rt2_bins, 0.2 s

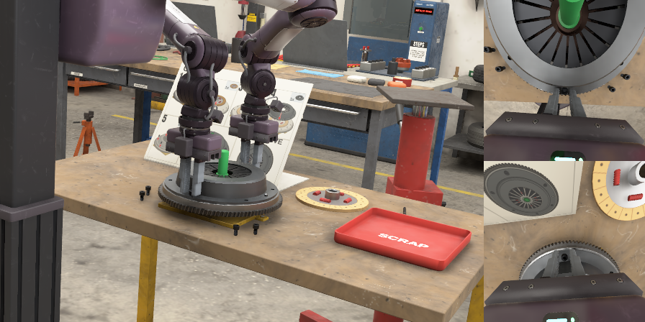R 534 -96 873, 0 0 -100, -3 -100 0, 20. L 289 -98 872, 0 0 -100, -3 -100 0, 20. Base. Camera -870 -909 1296, 83 50 -24, 53 -84 9

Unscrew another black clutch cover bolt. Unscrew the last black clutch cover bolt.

0 127 126 128 128 128 47 208 128 130 128 128 128 47 209 128 128 128
